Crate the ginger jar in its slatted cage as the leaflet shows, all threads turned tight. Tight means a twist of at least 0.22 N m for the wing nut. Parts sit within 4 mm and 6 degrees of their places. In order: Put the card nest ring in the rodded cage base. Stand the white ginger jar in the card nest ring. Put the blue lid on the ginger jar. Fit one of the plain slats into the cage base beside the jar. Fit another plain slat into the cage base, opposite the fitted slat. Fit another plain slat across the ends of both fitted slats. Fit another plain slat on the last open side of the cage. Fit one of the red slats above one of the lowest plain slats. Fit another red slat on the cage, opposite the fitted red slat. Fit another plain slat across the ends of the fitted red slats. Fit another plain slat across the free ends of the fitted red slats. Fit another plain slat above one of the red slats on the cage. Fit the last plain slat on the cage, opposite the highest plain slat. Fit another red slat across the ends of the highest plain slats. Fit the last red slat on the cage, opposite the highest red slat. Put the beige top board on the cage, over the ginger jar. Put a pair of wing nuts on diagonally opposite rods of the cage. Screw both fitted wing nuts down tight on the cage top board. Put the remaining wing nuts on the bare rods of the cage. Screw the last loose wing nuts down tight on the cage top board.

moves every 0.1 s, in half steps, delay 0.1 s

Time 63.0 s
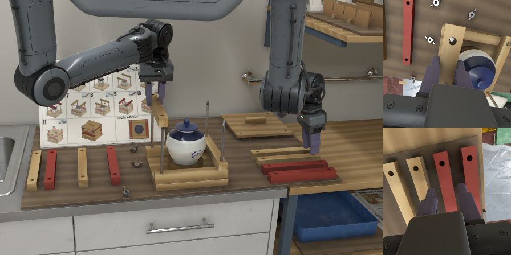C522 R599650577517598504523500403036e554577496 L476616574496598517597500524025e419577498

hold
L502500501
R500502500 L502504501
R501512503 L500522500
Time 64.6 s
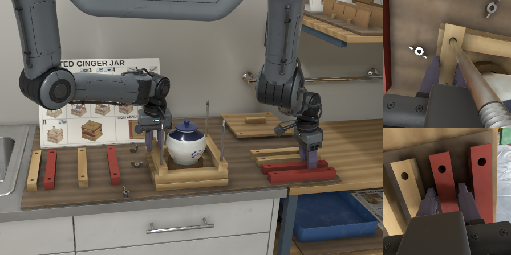C522 R599665578517598504524500403036e553576502 L476653574499598517597497524025e423578495

hold
hold
R500496500 L500494500
R500472500 L500470500
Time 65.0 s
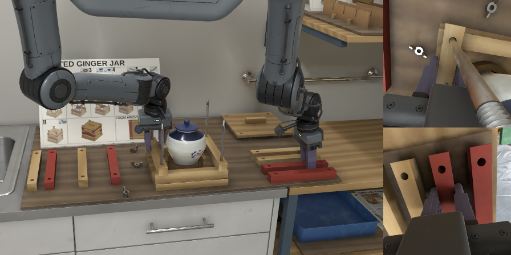C522 R599665578517598504524500403025e553576502 L476653574498598517597498524031e423578495

R497446501 L494448499
R482420500 L473456495
R462404500 L447476488499500502505
R445398501 L418486488498500504500
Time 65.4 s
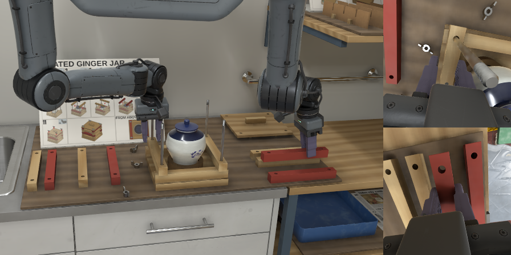C522 R596651578517598504524500403025e553577497 L472644573498598517597497524031e420578492

R438396501 L396494495
R436398502 L396514517501500503500
R435400499 L409534535
R429404501 L434534540
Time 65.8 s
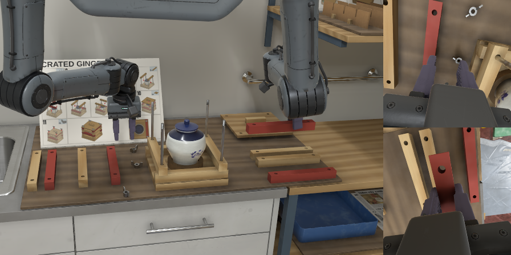C522 R582628578517598505524500403025e563577490 L450645574496598517597500523036e414579484

R419418500 L456526528
R402448498 L476514515
R387474499
R380490500
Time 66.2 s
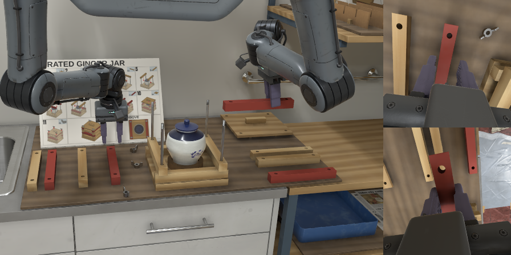C522 R562613577517598504524500403025e577572493 L442650579496598517597500523036e415579486

R379498502
R377500501
R380500500
R382498501
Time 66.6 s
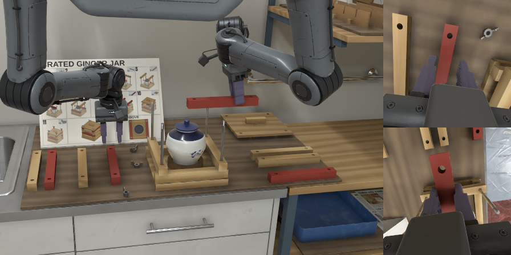C522 R535612577517598504524500403025e573572502 L442650579496598517597500524036e415579486

R388500502
R411500501
R439498499
R470498500
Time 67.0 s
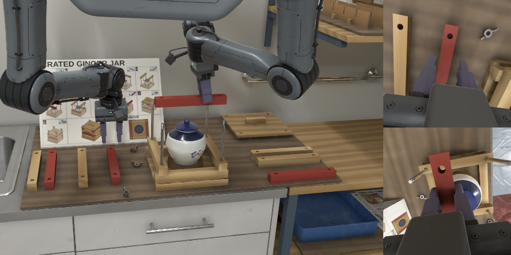C522 R513612577517598504524500403025e562571511 L442650580496598517597500524036e415579486

R491500500
hold
hold
R493500521
R488502544
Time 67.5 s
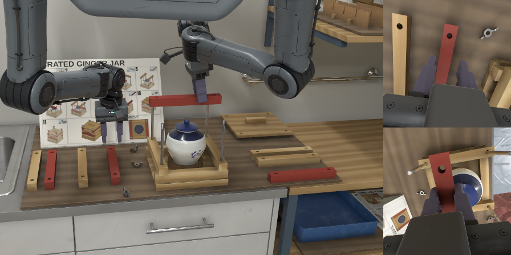C522 R511612577517598504524500403025e559571512 L442650579496598517597500524036e415579486

R484500555
R484500555
R489506542502500501500
R493510526
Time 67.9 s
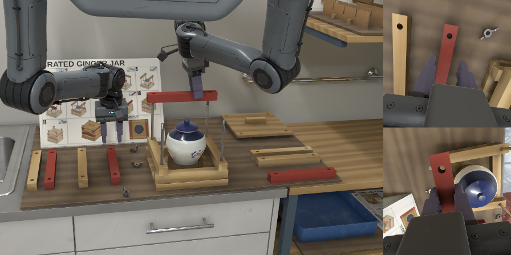C522 R508613588517598503524499403025e551570518 L442650579496598517597500524036e415579486

R497514510
R498514504
R500510500
hold
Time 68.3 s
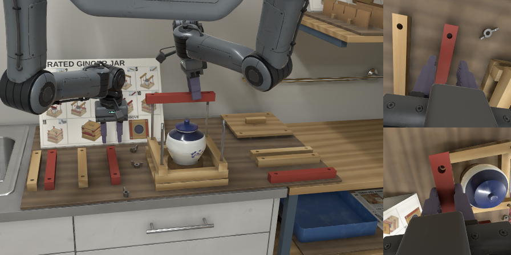C522 R507615592517598504524500403025e547570518 L442650579496598517597500524036e415579486

hold
hold
R500524500 L500516500
R500552500 L500532500
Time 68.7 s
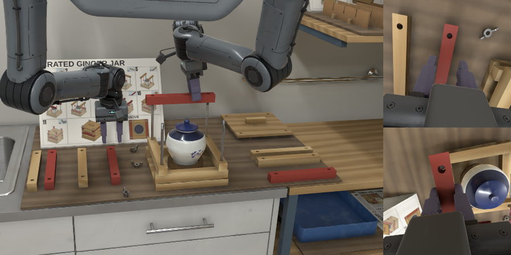C522 R507617592517598505524500403025e547570518 L442650580496598517597500524036e415579486

R498574499 L498538499
R499586502500500500500 L498538499
R500590500498500499500 L500536500
R500580500497500501500 L500534500
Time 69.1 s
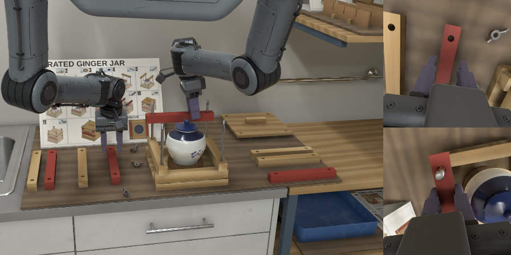C522 R507634592517598503524499403025e540571514 L442659579496598517597500524036e416579488

R500560500497500501500 L499530502
R500538500500500500510 L500524500500500500464
R500518500500500500506 L500512500
R500504500500500500500
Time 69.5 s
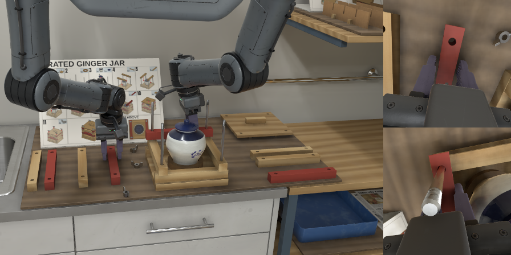C522 R507646592517598501523497403025e533571513 L442665579496598517597500524036e416578490

hold
hold
hold
R500496500 L501496498
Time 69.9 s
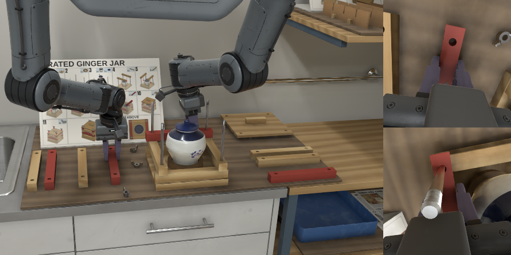C522 R507646592517598502523497403031e533571513 L442665580496598517597500524025e417578490

R500470500 L501472498
R498446504 L503448495500502500500
R495456527 L514438465506516501500
R493474553502500501505 L529442427513530500500
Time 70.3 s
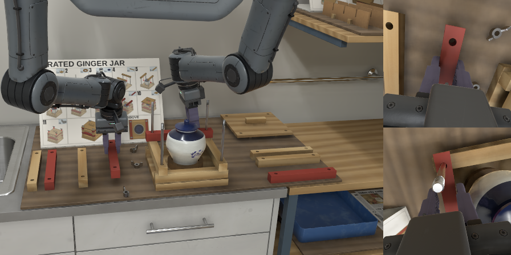C522 R506638593517598502524498403031e535571514 L443657578496598518598500521025e416579488

R503478572504500502500 L537452404516538499500e418480420
R527476582 L543456398518542500500e399470438
R569482554503500499500 L549458395518544500500
R604494512 L552460389514544499500
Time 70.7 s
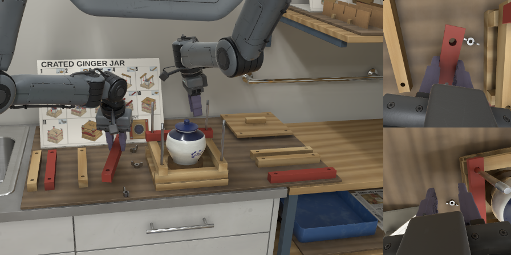C522 R510633609516599504523500403036e531564524 L451646557503595531600500492025e398575472

R624504489 L550462384508544498500
R623502490 L546462387505542498500
R623508490 L547460389503542499500
R621518489 L553460395500544500500
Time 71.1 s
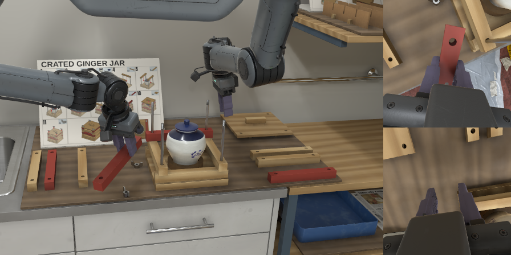C522 R537634607517599504523500403036e544569520 L462637532515593534592500460025e379566470

R619528488 L574458424500548500500
R616534491 L598456461499550502500
R617536492 L613456496496546503500
R616538491 L618458517494544506500
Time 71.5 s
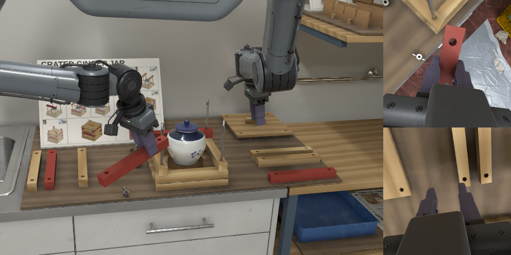C522 R563640605517599504523500403036e552571515 L480627518526593526571500429025e380567477

R612538489 L614460524493542512500
R607534491 L613460526493542514500
R582526494 L610460527492542516500
R556518496 L602464520492538516500
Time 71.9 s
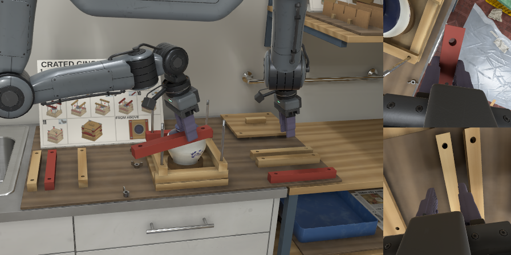C522 R585648603517599504523500403036e557570516 L503619523524596515547501412025e408578478

R528508499 L580470520493530512500
R507502499 L556478514495522509500
L527490505
L506498501500502500500
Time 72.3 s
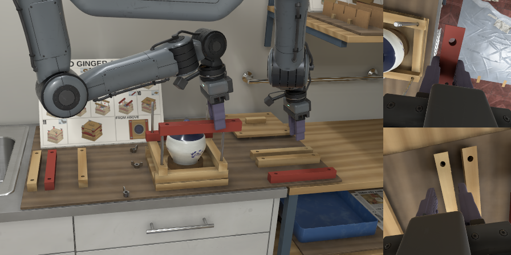C522 R593650602517598504524500403036e560569518 L522613527517598504524500403025e433579484

hold
L500500500
L500500504
L495500522
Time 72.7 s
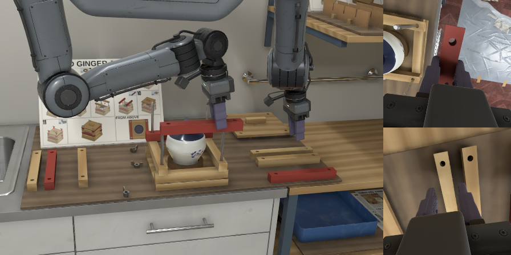C522 R593650602517598504523500403036e560569518 L522613527517598504524500403025e434579484

L489500542
L487500554
L487502559
L488502561
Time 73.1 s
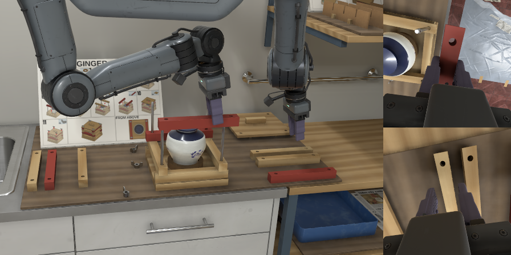C522 R593650602517598504523500403036e560569518 L520613537517598504524500403025e437578485

L487502559
L490504545
L494510528
L498514512
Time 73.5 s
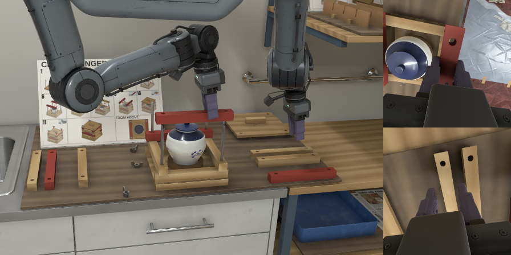C522 R593650602517598504523500403036e560569518 L518614548517598504524500403025e441577487

L498514504
L498510499
L500504500
hold
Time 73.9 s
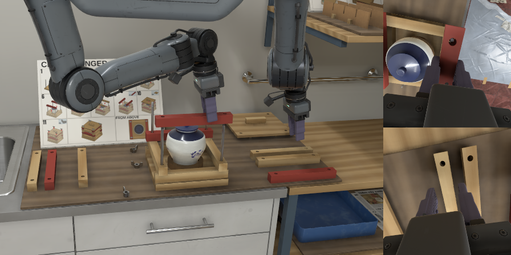C522 R593650602517598504523500403036e560569518 L517617549517598504524500403025e441577488

hold
R500516500 L500524500499500502500
R501532503 L500550500
R501538503 L500574500
R501536503 L500588500503500499500
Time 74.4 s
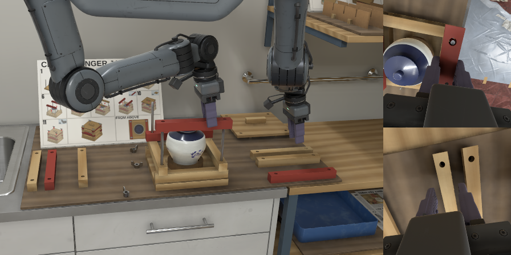C522 R593654603517598504523500403036e560568520 L517622549516599504524500403025e441577488

R500536500 L500590500
R500534500 L500580500504500500500
R501528503 L500558500
R502524501500500500464 L500536500502500501510
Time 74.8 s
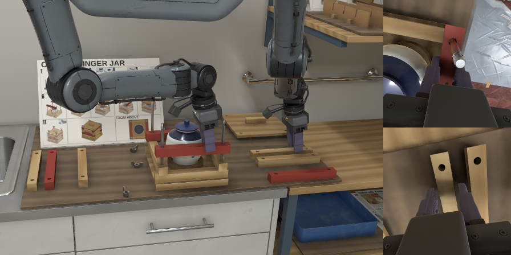C522 R593662603517598504523500403036e560565525 L517642549516599506524502403025e439578489

R502514501 L500516500500500500506
L500504500
hold
hold
